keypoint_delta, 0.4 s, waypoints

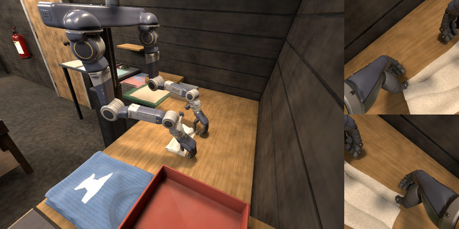R 113 641 606, -5 98 17, 93 11 -35, 26, tips 15 27 124, 21 68 125, 4 67 125, -13 68 122, -28 70 109. L 200 642 778, -17 98 -6, -83 -11 54, 26, tips 15 -26 124, 21 -67 126, 4 -67 126, -13 -68 121, -28 -70 109. Base. Camera 1469, 3 55 83, 100 -5 0

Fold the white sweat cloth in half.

R519500490497499502505500499t500499500i500500500m500500500r500500500l500500500 L520500490495499503503500498t500500501i500500500m500500500r500500500l500500500 B500500500
